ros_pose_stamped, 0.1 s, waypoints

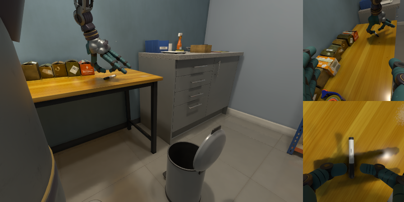R 772 -536 799, 11 -34 -93, -84 -54 9, 32, tips 0 -32 207, 37 164 207, 0 29 210, -37 164 207. L 692 76 1045, 50 -79 -35, -86 -42 -29, 202, tips 0 120 232, 37 -117 234, 0 -117 234, -37 -117 234. Camera -206 -200 967, 75 -55 -37, -60 -80 0
right_pose: {position: {x: 0.7717, y: -0.5357, z: 0.7993}, orientation: {x: 0.868, y: -0.462, z: 0.132, w: 0.125}}
right_gripper: {position: 0.0321}
right_thumb: {thumb_x: 0.0000, thumb_y: -0.0317, thumb_z: 0.2073}
right_index: {index_x: 0.0368, index_y: 0.1638, index_z: 0.2069}
right_middle: {middle_x: 0.0000, middle_y: 0.0287, middle_z: 0.2099}
right_ring: {ring_x: -0.0368, ring_y: 0.1640, ring_z: 0.2069}
left_pose: {position: {x: 0.6919, y: 0.0764, z: 1.0448}, orientation: {x: 0.648, y: -0.504, z: 0.537, w: 0.193}}
left_gripper: {position: 0.2017}
left_thumb: {thumb_x: 0.0000, thumb_y: 0.1196, thumb_z: 0.2318}
left_index: {index_x: 0.0368, index_y: -0.1169, index_z: 0.2345}
left_middle: {middle_x: 0.0000, middle_y: -0.1169, middle_z: 0.2345}
left_ring: {ring_x: -0.0368, ring_y: -0.1169, ring_z: 0.2345}

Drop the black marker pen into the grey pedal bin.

right_pose: {position: {x: 0.7799, y: -0.5514, z: 0.7660}, orientation: {x: 0.871, y: -0.456, z: 0.139, w: 0.118}}
right_gripper: {position: 0.0244}
right_thumb: {thumb_x: 0.0000, thumb_y: -0.0286, thumb_z: 0.2069}
right_index: {index_x: 0.0369, index_y: 0.1597, index_z: 0.2104}
right_middle: {middle_x: 0.0000, middle_y: 0.0247, middle_z: 0.2089}
right_ring: {ring_x: -0.0369, ring_y: 0.1619, ring_z: 0.2091}
left_pose: {position: {x: 0.6915, y: 0.0772, z: 1.0451}, orientation: {x: 0.647, y: -0.505, z: 0.537, w: 0.194}}
